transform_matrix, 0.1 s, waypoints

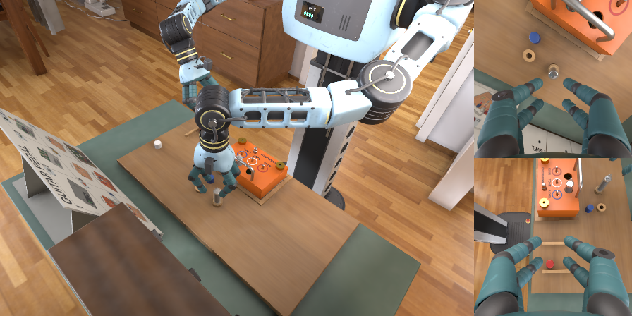R 381 -177 142, 1 53 -85, 100 0 1, 32, tips 18 -24 131, 19 24 131, -19 24 131, -19 -24 131. L 556 37 116, -2 -1 -100, -50 87 0, 29, tips 19 22 131, 19 -22 131, -19 -23 131, -19 23 131. Base. Camera 875 367 665, -54 -46 -71, -68 73 5
right matrix: -0.006 1.000 0.009 0.381 0.849 0.000 0.528 -0.177 0.528 0.011 -0.849 0.142; gripper: 0.032; thumb: 0.018 -0.024 0.131; index: 0.019 0.024 0.131; middle: -0.019 0.024 0.131; ring: -0.019 -0.024 0.131
left matrix: -0.866 -0.499 -0.021 0.556 -0.499 0.867 -0.008 0.037 0.022 0.003 -1.000 0.116; gripper: 0.029; thumb: 0.019 0.022 0.131; index: 0.019 -0.022 0.131; middle: -0.019 -0.023 0.131; ring: -0.019 0.023 0.131
base: 0.000 0.000 0.000

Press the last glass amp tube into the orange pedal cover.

right matrix: 0.139 0.986 0.097 0.375 0.805 -0.169 0.568 -0.198 0.577 -0.001 -0.817 0.092; ring: -0.019 -0.024 0.132
left matrix: -0.863 -0.506 -0.019 0.557 -0.506 0.863 -0.007 0.037 0.020 0.003 -1.000 0.117; thumb: 0.019 0.023 0.131; index: 0.019 -0.023 0.131
